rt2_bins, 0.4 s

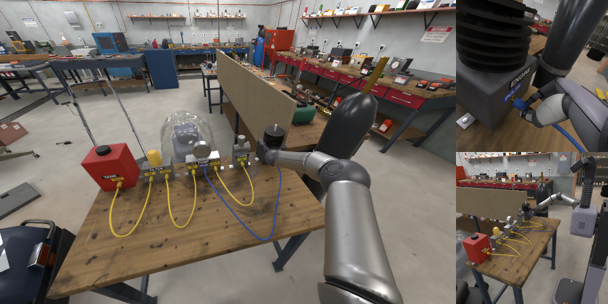R 662 -394 57, 55 5 -83, 9 -100 0, 4, tips 13 28 104, 13 50 105, 6 37 53, -8 35 47. Base. Camera 133 -22 614, 75 -17 -64, -22 -98 0

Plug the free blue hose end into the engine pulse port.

0 137 130 129 153 128 127 255 128 128 128 128 128 128 128 128 128 128 128 128 128 128 128
